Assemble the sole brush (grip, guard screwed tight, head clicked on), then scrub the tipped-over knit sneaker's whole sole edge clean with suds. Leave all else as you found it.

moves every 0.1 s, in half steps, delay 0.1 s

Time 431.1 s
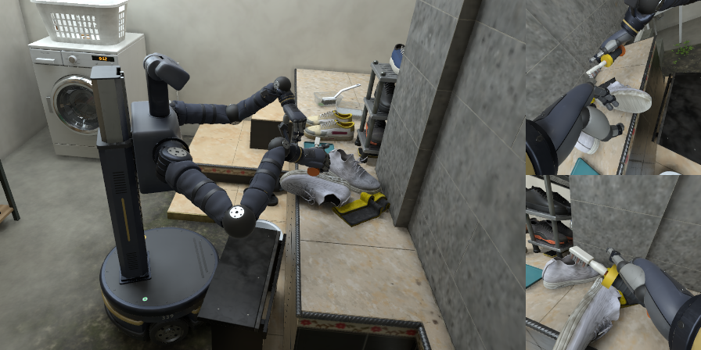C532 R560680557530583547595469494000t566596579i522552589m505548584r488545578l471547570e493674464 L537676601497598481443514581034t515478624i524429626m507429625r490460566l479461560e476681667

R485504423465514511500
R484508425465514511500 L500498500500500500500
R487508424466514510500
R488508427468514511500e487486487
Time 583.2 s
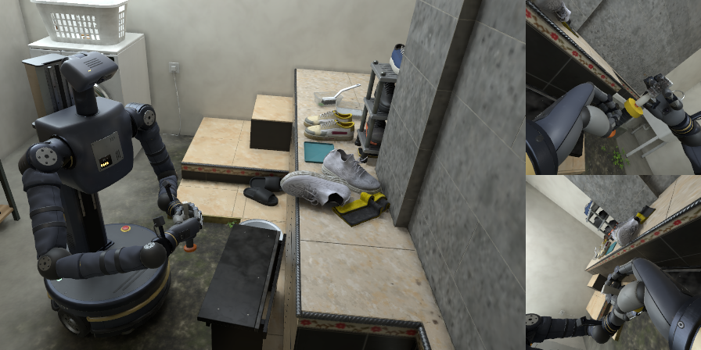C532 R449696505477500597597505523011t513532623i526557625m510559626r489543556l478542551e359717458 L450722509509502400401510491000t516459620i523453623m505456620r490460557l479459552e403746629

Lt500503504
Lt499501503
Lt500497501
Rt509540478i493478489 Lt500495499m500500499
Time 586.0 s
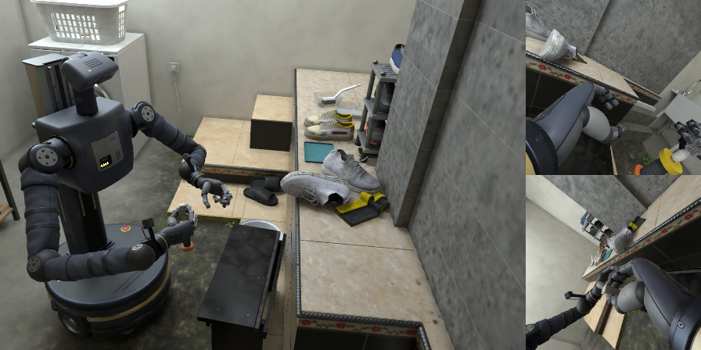C532 R447692497488498599599506512011t512533623i525558625m506561626r489543556l478542551e352716454 L472707527515533407402518490040t515481624i524426625m506426625r490460566l478461560e437722646

R486474450503518501500 L516488476568526491500
R489474451503520503500 L505488484568536491500
R487474452503520503500 L500490492563542488500
R486474450503518501500 L496490501559548488500
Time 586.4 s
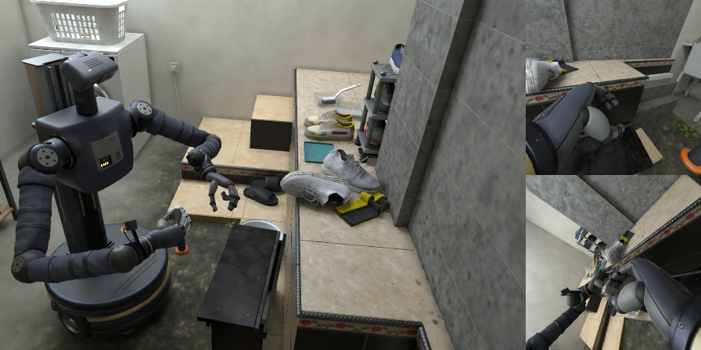C532 R445686486503496600600507497011t512533623i525558625m506560626r489543556l478542551e344714451 L477706523505573432404523518040t515481624i524426625m506426625r490460566l478461560e454703637

R487474452503518501500 L497488511555554489500
R487474452503520503500 L502484520549558489500
R487472452503520503500 L509480529543562489500
R487474452503518501500t512539479i495476488m499480490e466476484 L513474536538566488500
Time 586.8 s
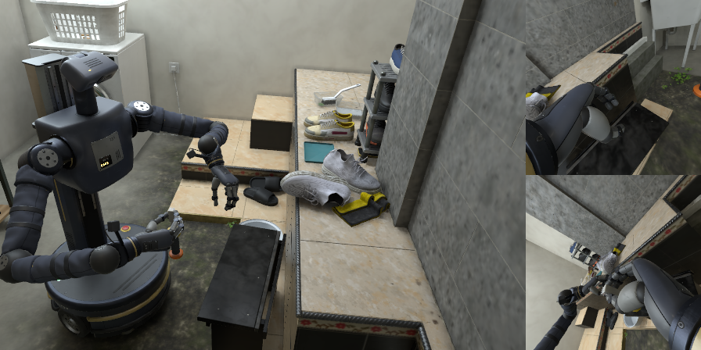C532 R443680475518495598598509483011t512533623i525558625m506560626r489543556l478542551e337710447 L476705526493595468422515561040t515481624i524426625m506426625r490460566l478461560e461686635

R487474452503518501500e466476485 L519462540528568489500
R487474452503520501500 L524454545518570490500
R488474454503520501500i498476488m505482490 L530444549506568492500
R489474457503518503500t505540478m505485492 L535436550497564490500
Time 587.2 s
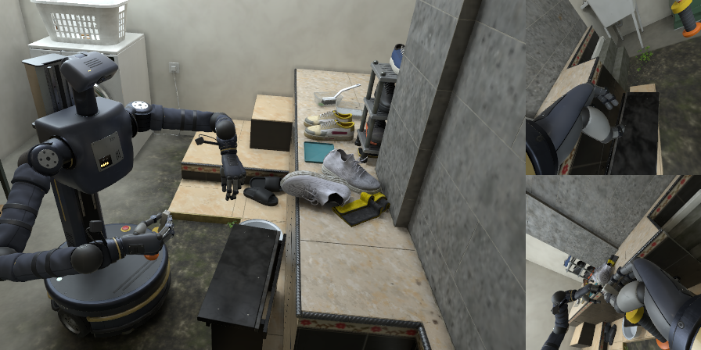C532 R440675464532493595594511469010t518532624i520560625m500555624r489543556l478542551e329705444 L480697535492600494463503593040t515481624i524426625m506426625r490460566l478461560e463677636

R491478463503514503500t503540479i498475488m503487493 L535434546488556489500
R492484469501512502500t501540479i495474487m497489495 L531436539484546488500
R495490478500508500500 L522452529485532492500
R496492489500506500500i496476488m497486493 L514470517490518495500
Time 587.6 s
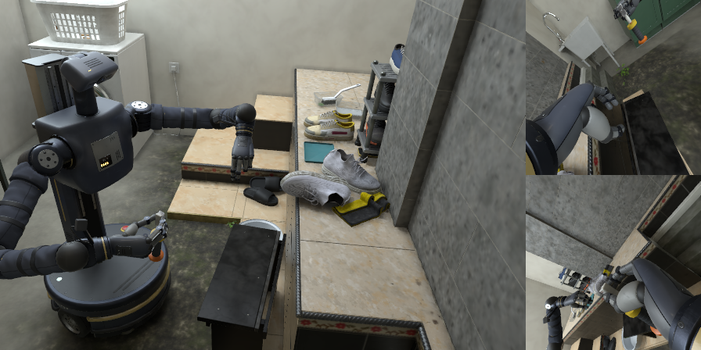C532 R439670455543493590590513458011t517532623i523559625m508559626r489543556l478542551e324701443 L488683545497599489505511599040t515481624i524426625m506426625r490460566l478461560e462674638

R498496494m499483491 L507488508
Rm499481490 L501496502500502500500
L500500500
L500500500500500500500
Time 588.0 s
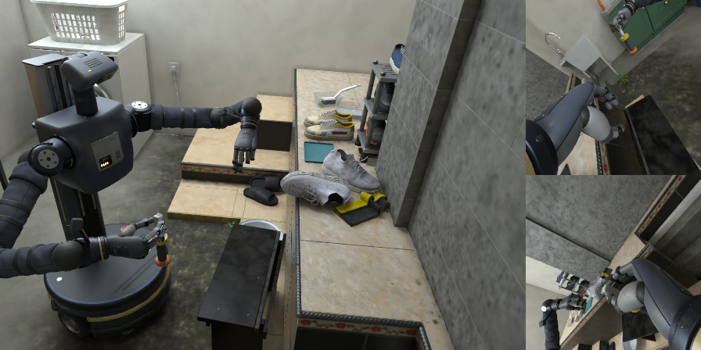C532 R438669453545493589589513456011t512533623i524559625m505560627r489543556l478542551e323701442 L489679547498599484513516598040t515481624i524426625m506426625r490460566l478461560e462673638

Rm503479488
hold
hold
Rt507539479m500481490
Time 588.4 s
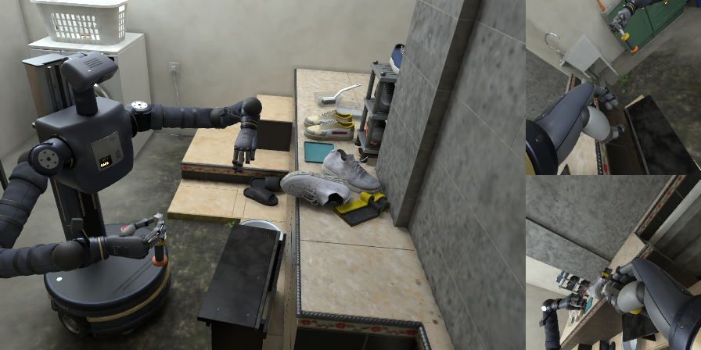C532 R438669453545493589589513456011t513533623i523559625m505560626r489543556l478542551e323701442 L489679547498599484513516598040t515481624i524426625m506426625r490460566l478461560e462673638

Rt507539480m499482491 Lt503499501i500497500m500499500
Lt525488499i501484500m500489502r499500502l500500501
L500500500t547466488i502455491m500471503r498494531l500501511
Rm501480490 Lt549446471i502446481m499438489r494455554l494481539
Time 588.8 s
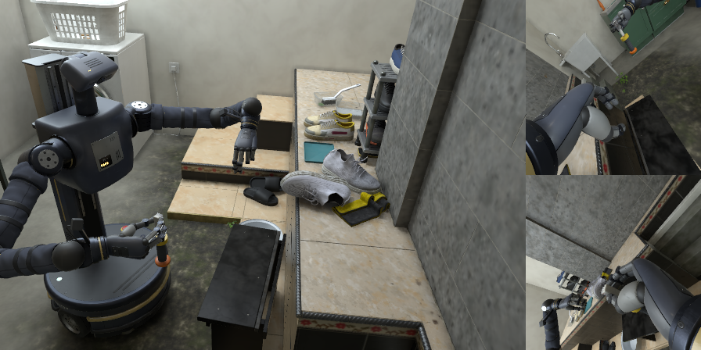C532 R439669453545493589589513456011t512533623i524558625m504560626r489543556l478542551e323701442 L489679547498599485513516598041t522478625i524421625m506423626r490460566l478461560e462673638

Lt524436458i501454475m498437478r490410537l484439539
Rt508539480m503479489 Lt495446460i501474481m498456476r492407502l479423515
Rm504479488 Lt486468476r499444482l486439489
Lt487486491i500495495m499493493r502482488l495474486
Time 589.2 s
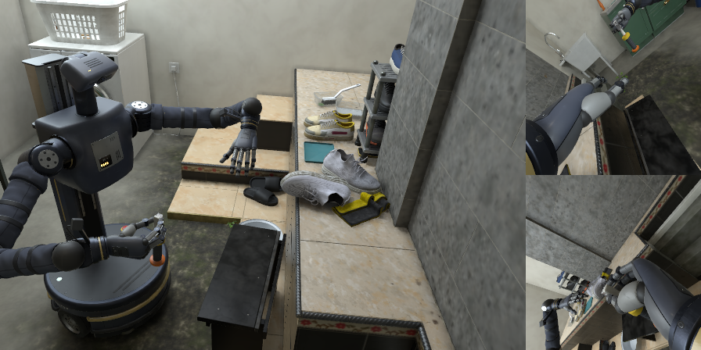C532 R439669453545493589589513456011t512532623i523558625m501559626r489543556l478542551e323701442 L489679547498599485513516598038t569410584i526362602m505353609r481379616l464408604e462673638

Rt506539479m501481490 Lm500497497r502491491l501491492
Rm497485493 Lt496498500l501495495
Lt501500500l501496496
Rt512539480i496480490m496483492 Lt499499499
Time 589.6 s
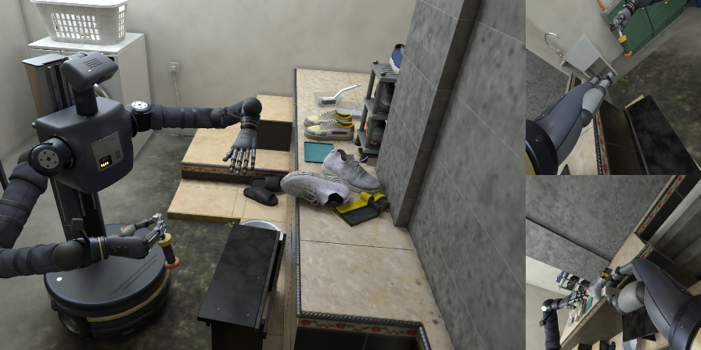C532 R439669453545493589589513456010t507533623i523555624m510561626r489543556l478542551e323701442 L489679547498599484513516598030t556397575i526357597m504347602r482357599l460380587e462673638

Rt515537481m497478489 Ll500499499
hold
Lt501500500
Rt515537481m499477488
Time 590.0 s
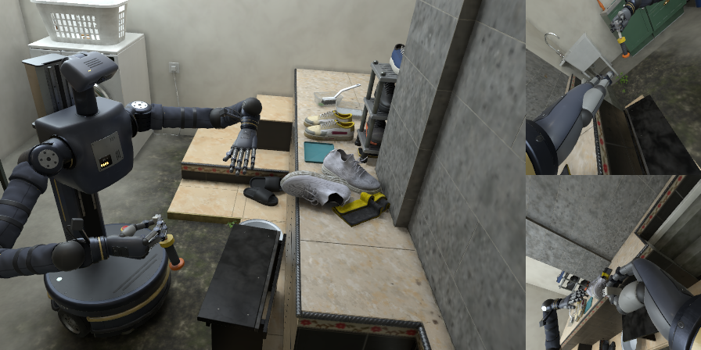C532 R439669453545493589589513456010t506534622i523556624m506562627r489543556l478542551e323701442 L489679547498599485513516598029t556396574i526357597m505347602r482355597l460377585e462673638

Lt499500500
Lt497499501
hold
Lt495498500
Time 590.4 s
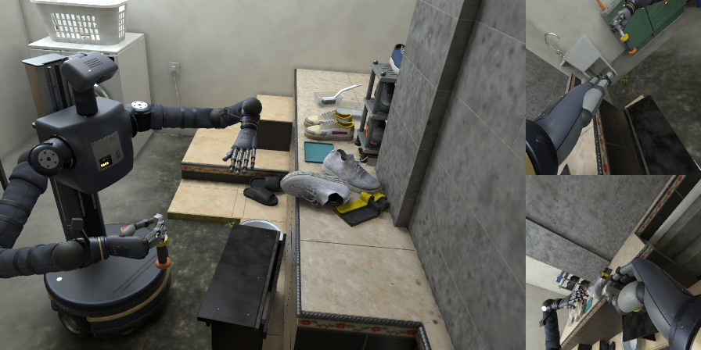C532 R438669453545493589589513456011t511533623i522558625m503560626r489543556l478542551e323701442 L489679547498599485513516598030t557396574i526357597m505347602r482355597l460377585e462673638

Lt497499500
Lt501500500
hold
B506500509
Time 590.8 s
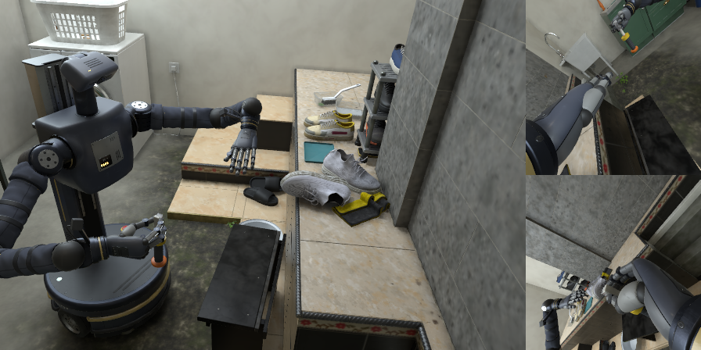C532 R439669453545493589589513456011t512533623i522558625m503559626r489543556l478542551e323701442 L489679547498599485513516598029t554395574i526357597m505347602r482355597l460377585e462673638

B517500525
R506502500 L504504501t501500500 B529501543
R509502502 L507506502 B535502553
Lt499500500 B533502550
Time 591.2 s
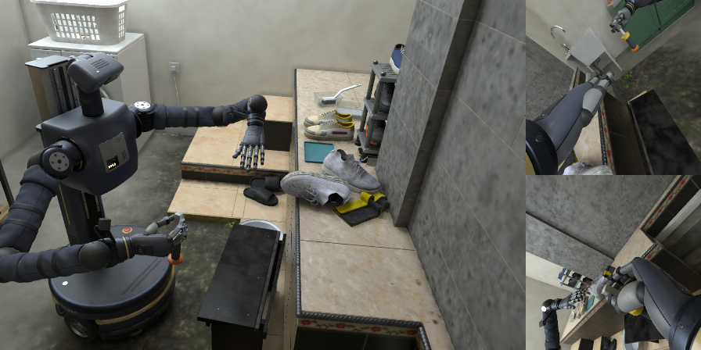C532 R457669458537493592592513464011t513532623i522558625m503559626r489543556l478542551e338701439 L499679556500599485505515599029t556396574i526357597m505347602r482355597l460377585e464673643

Lt501500500 B523501535
Rt507539479i497476488 Lt499500500 B511500516
R492496497 L494494497
B501500500
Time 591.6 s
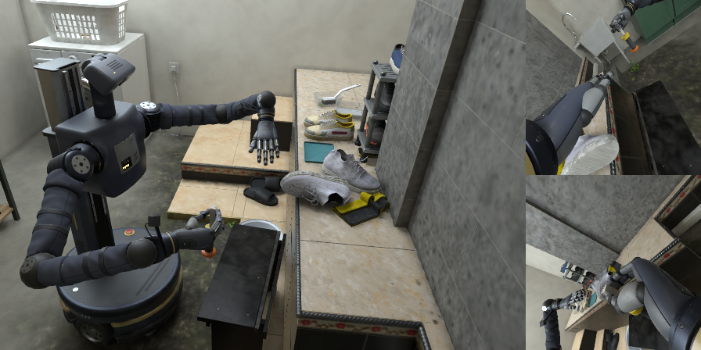C532 R475669466529493596595513472011t512533623i522558625m503559626r489543556l478542551e363701435 L508679567501599484496516599029t556396574i526357597m505347602r482355597l460377585e465673652

B502500502
Lt501500500 B503500504
B504500506
B506500508
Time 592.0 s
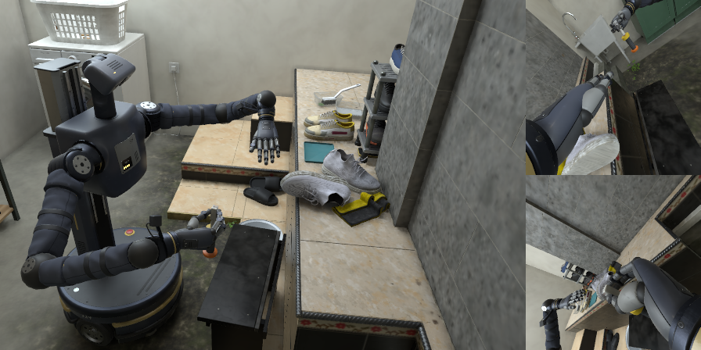C532 R476669466528493596595513473011t511533623i522558625m503559626r489543556l478542551e364701435 L509679568501599484495516599029t556396574i526357597m505347602r482355597l460377585e466673652

B507500510
Rt507539480 B507500511
B508500512
B508500513
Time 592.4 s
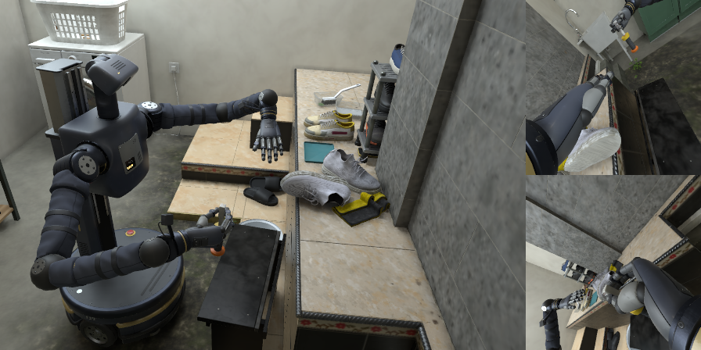C532 R482669469525493596596513476011t511533623i522558625m503559626r489543556l478542551e370701434 L512679572501599484492516598029t556396574i526357597m505347602r482355597l460377585e466673654

B509500514
B510500514
B510501514
B510501515
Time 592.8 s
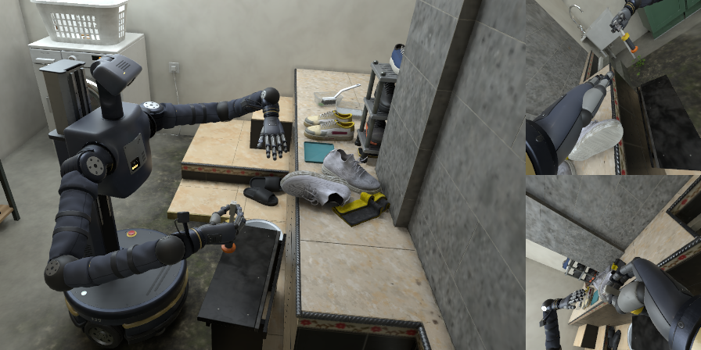C532 R490669473521493597597513480011t511532623i522558625m503559626r489543556l478542551e380701434 L515679577502599485488516598029t556396574i526357597m505347602r482355597l460377585e466673658

B511501515
B511501515
B511501515
B510501515
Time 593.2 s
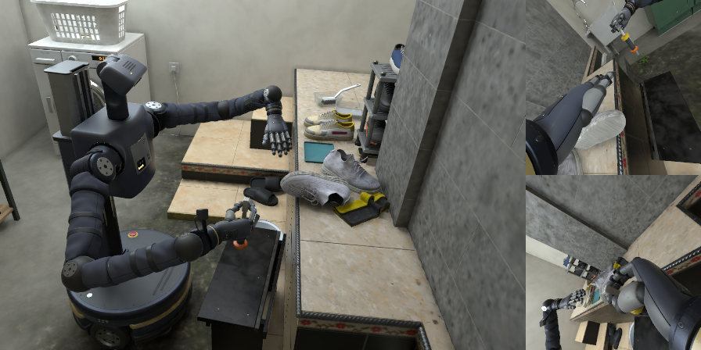C532 R499669478517493598598513485011t511532623i522558625m503559626r489543556l478542551e391701434 L519679583503599485484516597029t556396574i526357597m505347602r482355597l460377585e467673661

B510501514
Rt507539480 B510500514
R500500500 B510500513
B509500513
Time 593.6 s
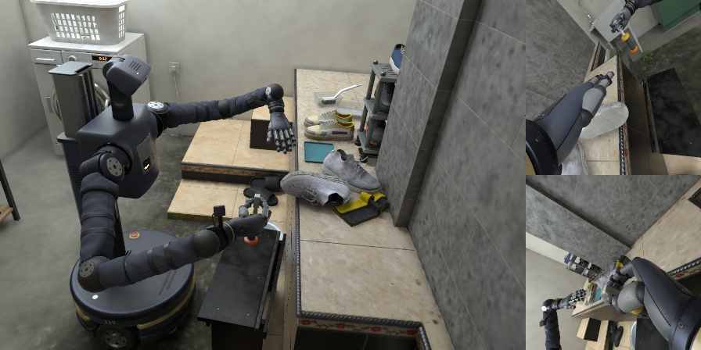C532 R507669483512493599598513489011t510533623i522558625m503559626r489543556l478542551e401701434 L523679589503599485479516597029t556396574i526357597m505347602r482355597l460377585e467673665

B508500513
B508500512
B507500510
B506500509
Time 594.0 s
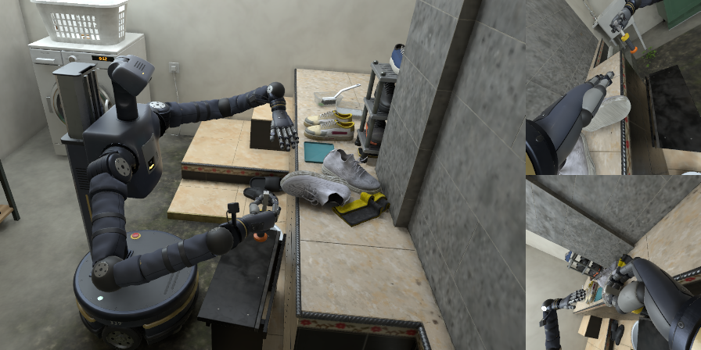C532 R513669488508493599599513493011t510532623i522558625m503559626r489543556l478542551e410701435 L525679594504599485476516596029t556396574i526357597m505347602r482355597l460377585e466673668

B506500508
B505500507
B503500505
B502500504
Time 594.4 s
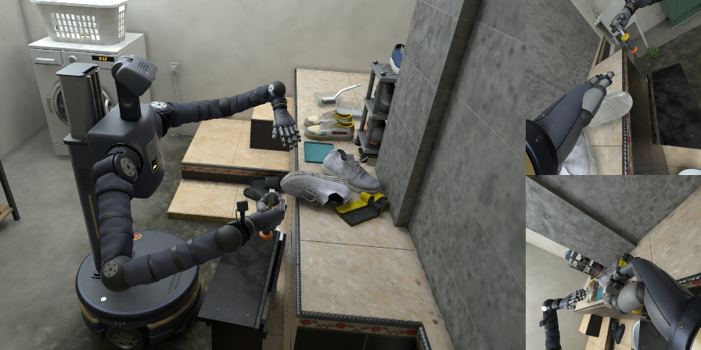C532 R518669491506493600599513495011t510532623i522558625m503559626r489543556l478542551e415701435 L527679597504599485474516595029t556396574i526357597m505347602r482355597l460377585e466673670

hold
Rt507539480
B501500500
B501500501
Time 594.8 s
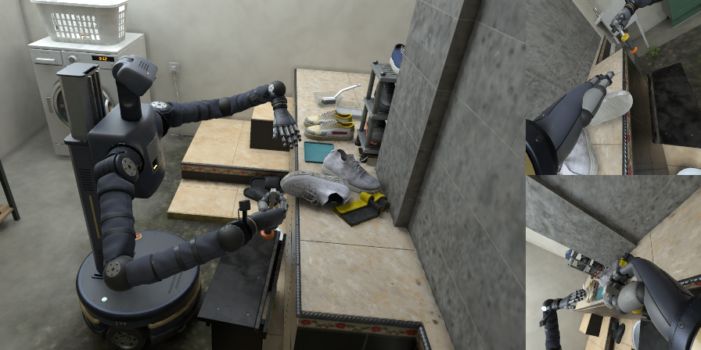C532 R518669492506493600599513495011t510533623i522558625m503559626r489543556l478542551e417701436 L527679598504599485473516595029t556396574i526357597m505347602r482355597l460377585e466673671

hold
B501500502
B502500503
Ri498478489m502479488 B503500504
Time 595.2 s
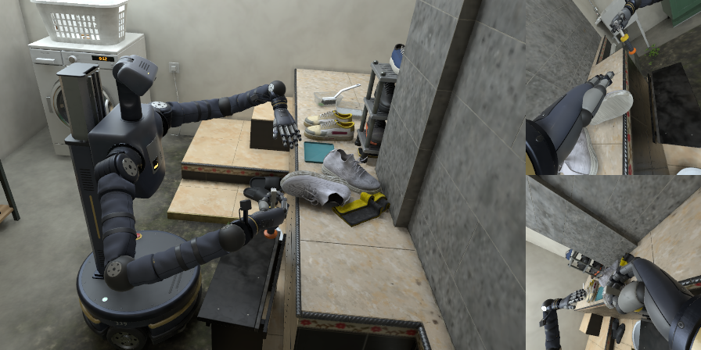C532 R519669492505493600599513496011t508533623i522557625m503560626r489543556l478542551e418701436 L527679599505599485473516595029t556396574i526357597m505347602r482355597l460377585e466673671

B503500504
B503500504
Ri499479490m500480489 B503500504
B503500505
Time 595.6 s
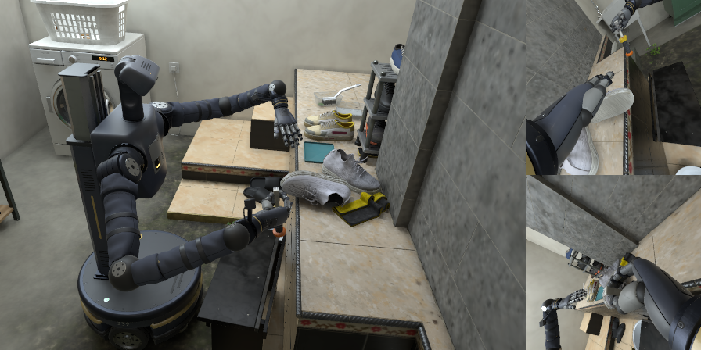C532 R521669494504493600599513497010t506533622i521556624m506561626r489543556l478542551e421701436 L528679600505599485471516595029t556396574i526357597m505347602r482355597l460377585e466673672

Rt512538481i499480490m500478488 B503500505
Ri500480490m503476486 B504500506
Ri499479490m501477488 B504500506
Rt512538481i497480490m498480490 B504500507
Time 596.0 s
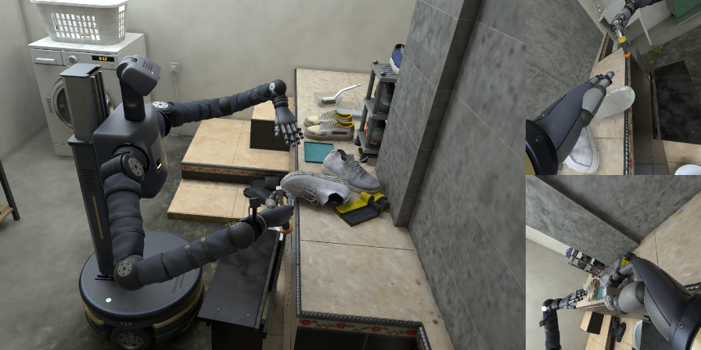C532 R524669496502493600599513499010t505533622i522555624m507561626r489543556l478542551e424701437 L529679603505599485470516594029t556396574i526357597m505347602r482355597l460377585e466673673

B505500507
Rt515538481i499482491m495482491 B505500507
B505500507
Rt520537481i500484492m496481490 B505500507
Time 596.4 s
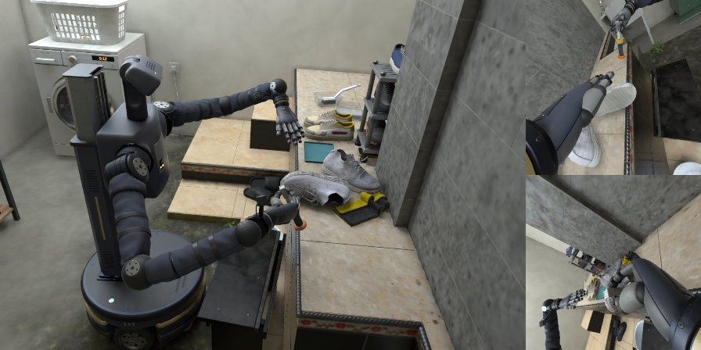C532 R527669499500493600599513501009t501534621i518555624m507561626r489543556l478542551e429701437 L531679606505599485468516593029t556396574i526357597m505347602r482355597l460377585e466673675

Rt520538481i503484493m500478488 B505500508
B505500508
Ri500480490m497480489 B506500508
Ri496477488m501479489 B506500507
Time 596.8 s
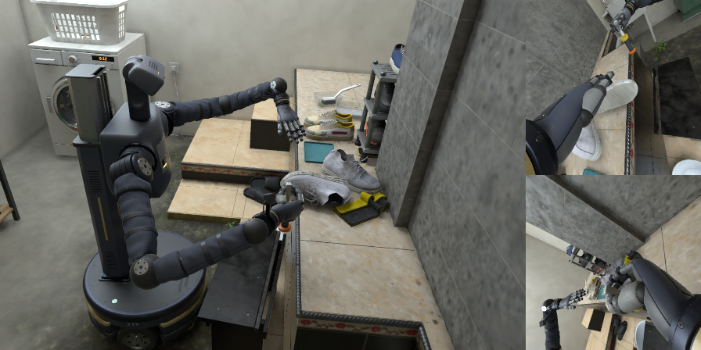C532 R531669502498493600599513503011t511532623i524558625m503559626r489543556l478542551e434701439 L532679609506599485466516593029t556396574i526357597m505347602r482355597l460377585e465673677

B505500508
Rt509540479i500478489m501482490 B505500508
Ri498477488 B506500508
Rt507540479i496476488m501483491 B506500508
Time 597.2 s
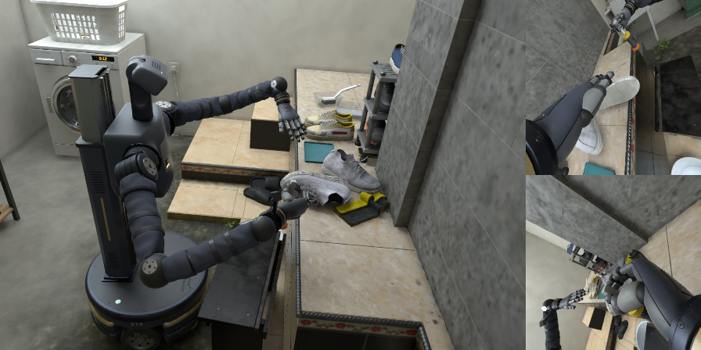C532 R535669506496493600599513505011t513532624i524558625m507558625r489543556l478542551e439701440 L533679613506599486464516592029t556396574i526357597m505347602r482355597l460377585e465673678

Rm497484492 B505500508
B505500507
B505500507
Rt514539480i495479489m497480490 B505500507
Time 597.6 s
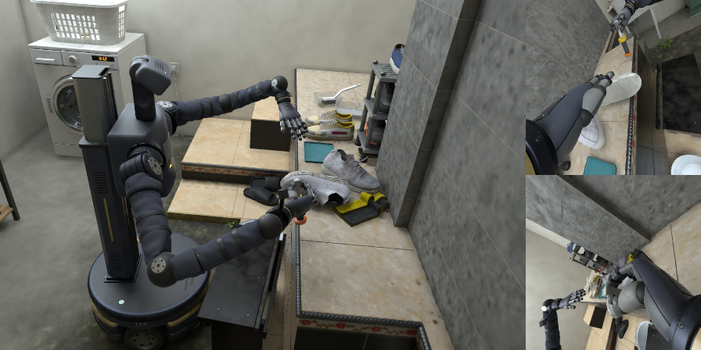C532 R538669509493493600599513508010t508533623i524556624m507561626r489543556l478542551e445701441 L534679616506599486462516591029t556396574i526357597m505347602r482355597l460377585e465673680

B504500507
Rm499479489 B504500506
B504500506
B504500505
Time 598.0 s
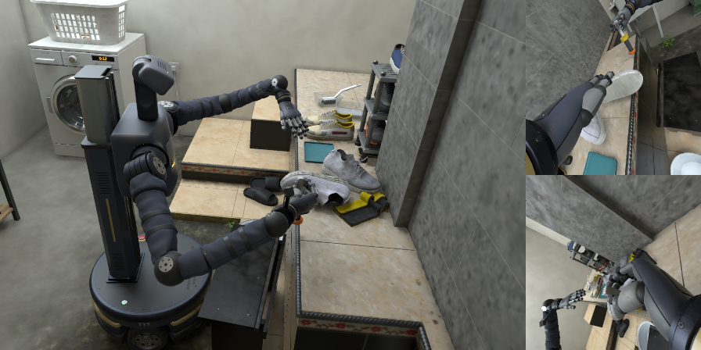C532 R541669512491493599599513510011t510532623i523557624m502559626r489543556l478542551e449701442 L535679619507599486460516590029t556396574i526357597m505347602r482355597l460377585e464673682

Rm504480489 B504500505
B503500505
Rm503482491 B503500505
Rt508541479m500484492 B503500504
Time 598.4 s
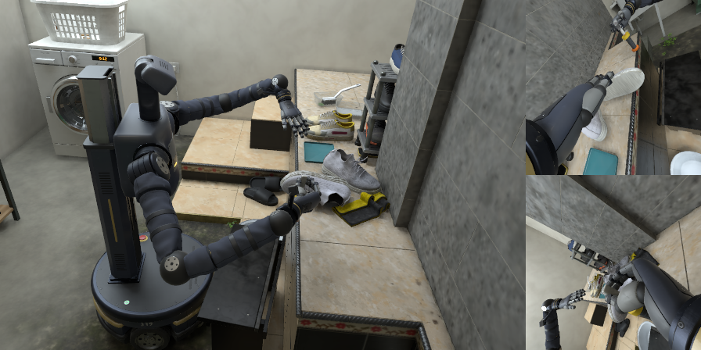C532 R544669515490493599599513511011t514531624i523557625m506558625r489543556l478542551e453701443 L536679621507599486458516590029t556396574i526357597m505347602r482355597l460377585e464673683

B502500503
B502500502
Rm501482490 B502500502
B501500502
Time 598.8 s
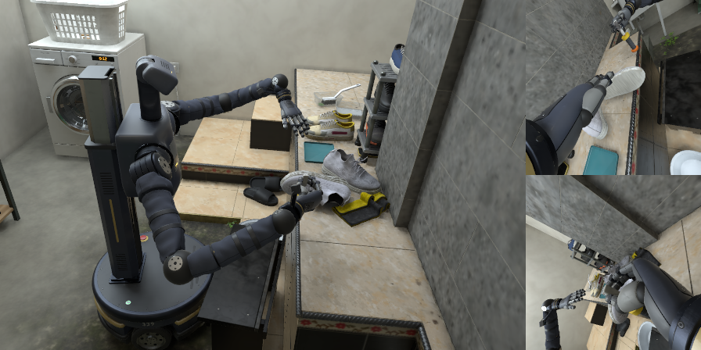C532 R545669516489493599598513512011t513531624i523557625m503558626r489543556l478542551e455701444 L536679623507599486457516589029t556396574i526357597m505347602r482355597l460377585e464673684

Rt508541478
hold
hold
hold
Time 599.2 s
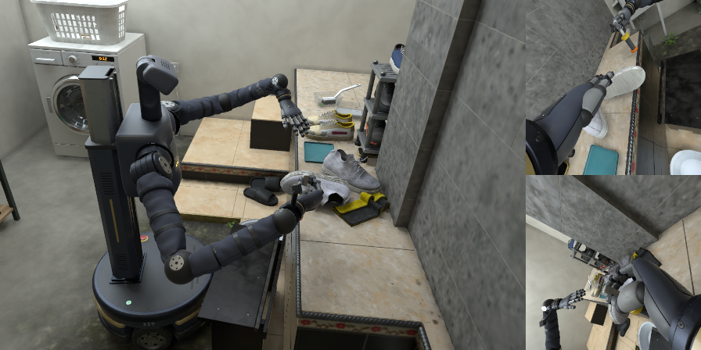C532 R546669517489493599598513512011t512531624i523557625m504558626r489543556l478542551e456701444 L536679623507599486457516589029t556396574i526357597m505347602r482355597l460377585e464673684

R503500505496498499500 L510506493
R507500510490496497500 L523512484
R515500521482492497500t508540479 L542524468
R520500531474490495500 L558532456
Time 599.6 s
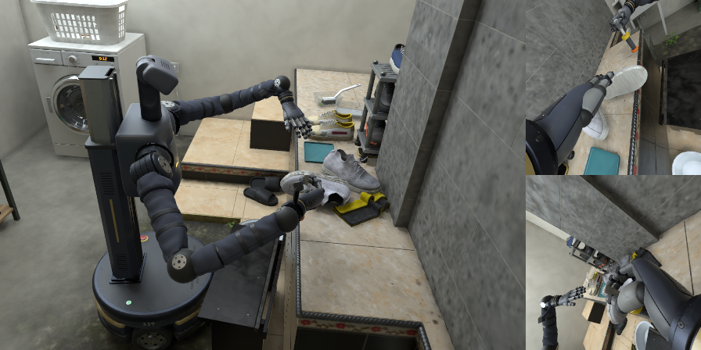C532 R547670518486498599598513514011t512531624i523557625m504559626r489543556l478542551e457700445 L540681621507599486457516589029t556396574i526357597m505347602r482355597l460377585e466674682

R526498539469488493500 L567538448
R529500544465486492500 L571540448500502500500
R530500546462484493500 L571540448
R530500546460484493500t507541479 L572540446
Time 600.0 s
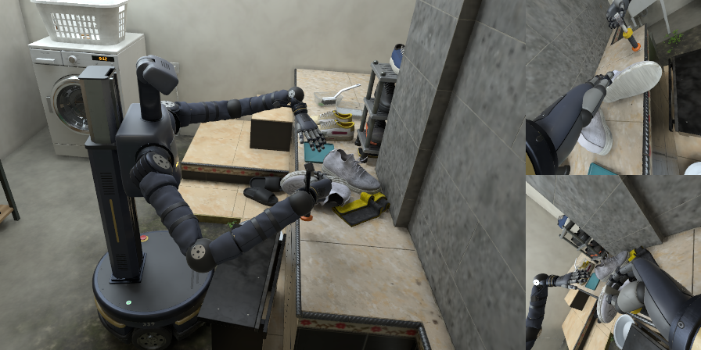C532 R552671527477522595597511521011t512531624i523557625m504559626r489543556l478542551e470695451 L555689610506599486458515589029t556396574i526357597m505347602r482355597l460377585e476675670

R530498548461484491500 L572540446
R530500548463484491500 L569540447
R530500548463484491500 L560544457
R527500549463486491500 L545552467
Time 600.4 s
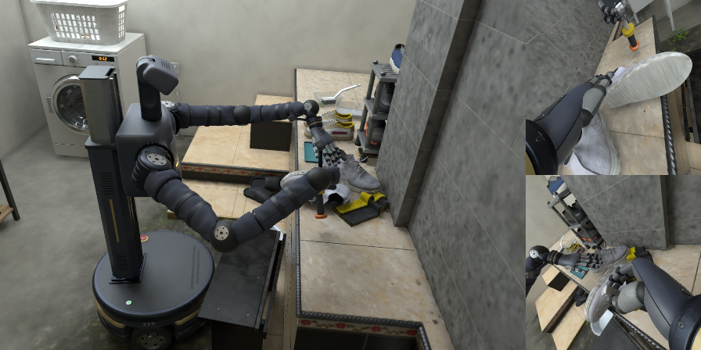C532 R558672537467549581594513530011t509532623i523556624m504560626r489543556l478542551e484686462 L570698598506599486458515590029t556396574i526357597m505347602r482355597l460377585e486674651

R527500551461486491500 L524556482501500498500
R527500551461484491500 L507554496
R527500551461484491500t511540479i496479490m501479489 L501544502
R527504549463484491500 L500532500
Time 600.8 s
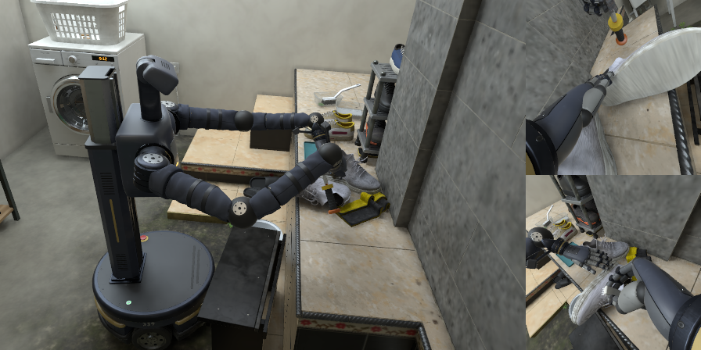C532 R564673547463572559591517537011t508532623i523556624m504560627r489543556l478542551e496675476 L575710595506599486458515590029t556396574i526357597m505347602r482355597l460377585e489676641

R524508548463484491500 L500524500
R519514549463486491500i496479489m502478487 L500524500
R517520549467488491500 L499524502i501503504
R514526546471488492500 L499522502i501504505
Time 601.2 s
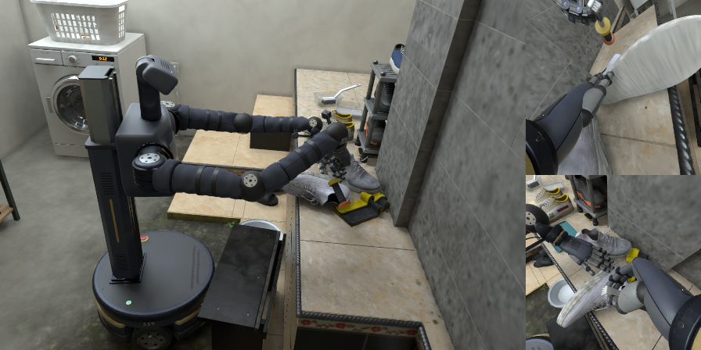C532 R569676557462587533588522542011t509532623i522556624m505560627r489543556l478542551e502663494 L575713595508598484458518589032t556396574i526353592m505345600r482354596l460377585e488679642

R511530543473488494500t512540479i499481491m499481490 L498520501r500501502
R507532541474490495500 L498518501m499503503
R504530538479492494500t515540479i500483492 Li501506507r500503503
R504528530483492495500i502484493 Li501507508m499504504r500503504
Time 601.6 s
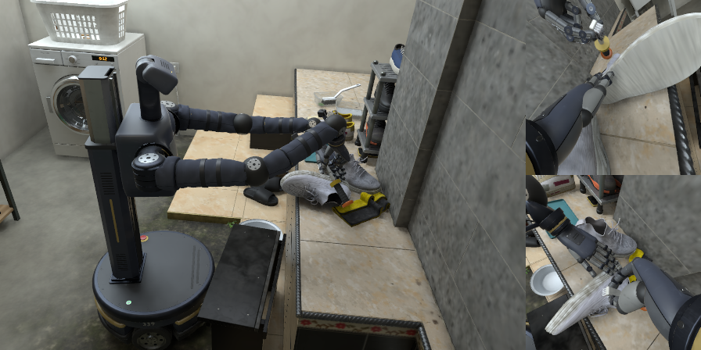C532 R570683566464593512585527545011t506533623i518556624m507560627r489543556l478542551e503659508 L575714595508598483458519589033t556396574i526352591m505345599r482353595l460377585e488681642

R505522520487494496500 Li501507509
R502512513490498497500 Lm500503504r500503504
R502506507i499481491 Li501508509m500504504r500502503
Li501509510m500504505
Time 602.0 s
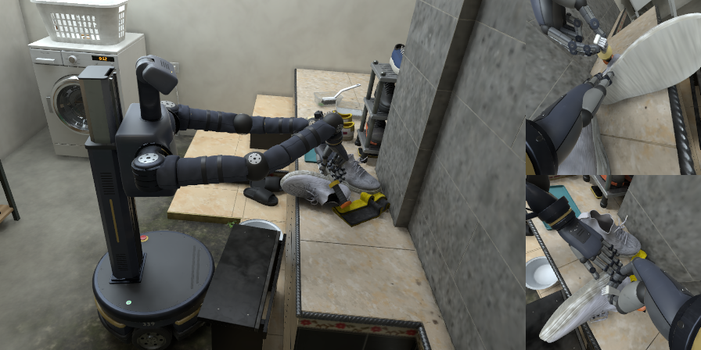C532 R571687569466594503584529545011t508533623i521557624m508561627r489543556l478542551e503658515 L575714594509598483458519589032t556396574i526353592m504345600r482354596l460377585e488681642

Li502510511
Rt514539479i494479489m496479488 Lm500504505r500503503
Li502510511r500502502
Li501511511r500503502
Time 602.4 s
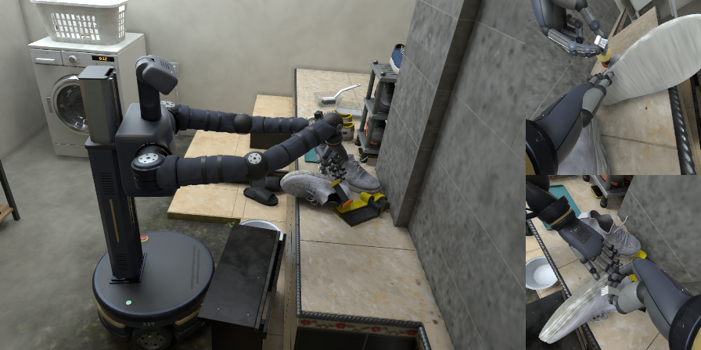C532 R571687569466594503584529545010t508533623i524555624m511561627r489543556l478542551e503658515 L575714594509598482458520589030t556396574i527354594m504347602r482355598l460377585e488681642

Rt516539479i496481490m494481489 Li501511512r500501501
Lr500501500
R504502501 Li501511511r500501499
Rt516539478i496480490m495479488 Li501512512r500501499
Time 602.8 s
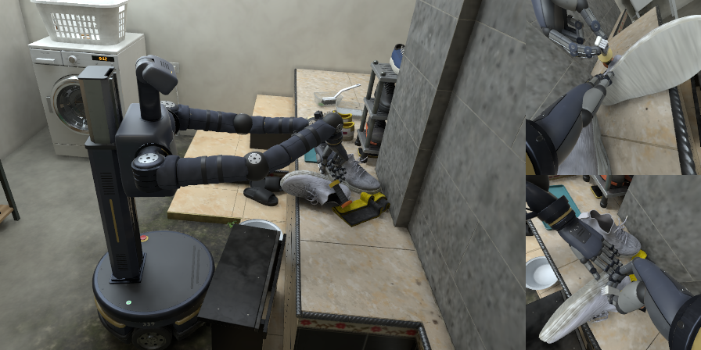C532 R571687569466594503584529545010t509533623i524556624m510561627r489543556l478542551e503658515 L575713594509598482458520589030t556396574i527355595m504348603r482356599l460377585e488681642

R504502501 Lm500502502r500500498
Li502512512r500499496
Lr500498495
Lm500501502r500498495
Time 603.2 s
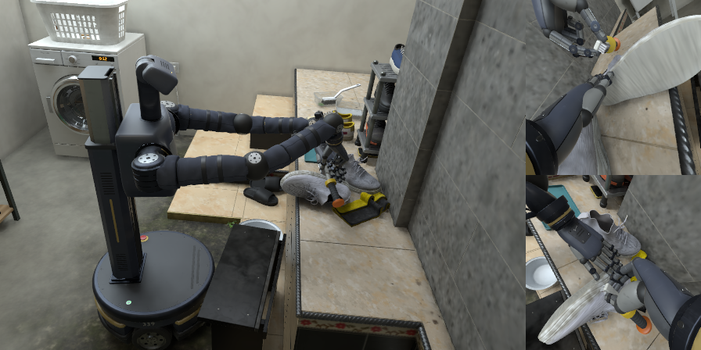C532 R571687569466594503584529545011t517533623i522560625m503557625r489543556l478542551e503658516 L575713594509598482458520589030t556396574i527355595m504347603r482355598l460377585e488681642

Rt505539479m502484491 Lr500499499
Li501513513r500502503
Rt501539479m501486492 Li501514513m500502502
Rt499539479m498487493 Li501514514r500501502
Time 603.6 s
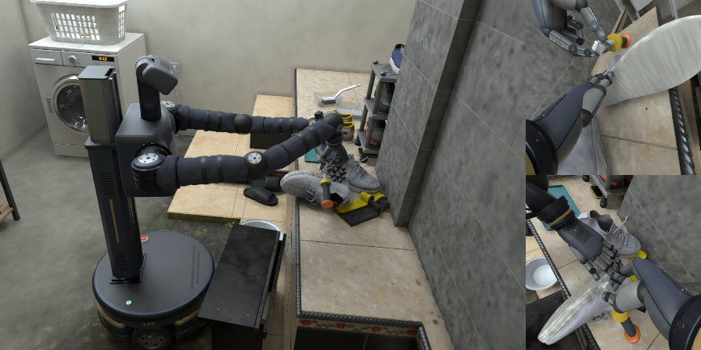C532 R571687569467594503584529545011t522533623i522560625m508556625r489543556l478542551e503658516 L575713594508598482458520589030t556396574i527355595m504346602r482355597l460377585e488680642

Lm500501501r500500501
Rt498539479m496487493 Li501514514r500499500
Li501515514
Rt500539480m497484492 Li501516515m500501501
